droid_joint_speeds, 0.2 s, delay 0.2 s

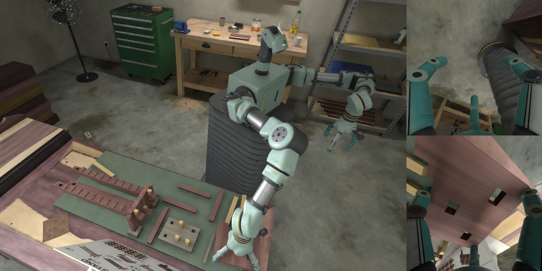R joints 111 20 132 88 -106 -53 -17, 404 -572 86, 0 0 -100, 55 -84 1, 142, tips 0 -82 145, 76 43 143, -76 43 143. L joints 95 33 -85 114 -123 117 -48, 436 121 229, 0 0 -100, 0 -100 0, 112, tips 0 66 147, 55 -31 147, -55 -31 147. Torso joints 333. Base. Camera 535 -906 969, -52 53 -67, 70 72 3

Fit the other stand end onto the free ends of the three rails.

[0.14, -0.59, -0.15, -0.09, 0.11, -0.54, -0.11, 0.01, 0.000, 0.000, 0.000, 0.000, 0.000, 0.000, 0.000, 0.000, 0.000, 0.01, 0.00, 0.01, 0.00, 0.01, 0.01, 0.00, 0.42, 0.000, -0.027, 0.000, -0.031, 0.020, 0.000, 0.031, 0.020, 0.000, -0.006, 0.000, 0.000, 0.00]
